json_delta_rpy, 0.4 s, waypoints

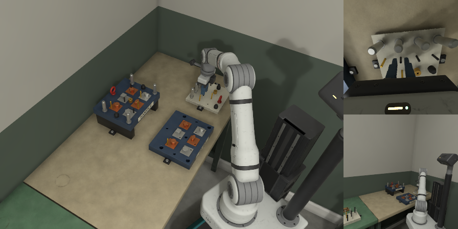R -229 -534 51, 0 0 -100, -93 -38 0, 18. Base. Camera 651 253 1142, -44 -51 -74, -79 61 4

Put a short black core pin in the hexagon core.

{"arm": {"position": {"x": -0.2, "y": 0.1, "z": -0.1}, "grip": 0.00}, "base": {"forward": -0.1, "left": 0.0, "turn_left": 0.0}}
